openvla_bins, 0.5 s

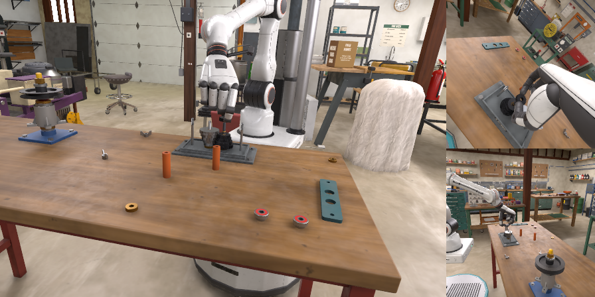R 5 -83 873, -5 94 35, 13 35 -93, 12, tips 25 43 154, 25 89 156, 9 64 89, -15 61 80, -31 59 72. Base. Camera 334, 5 -94 -35

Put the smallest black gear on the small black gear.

127 141 134 128 128 128 0 128 128 128 128 128 128 128 128 128 128 128 128 128 128 128 128 128 128
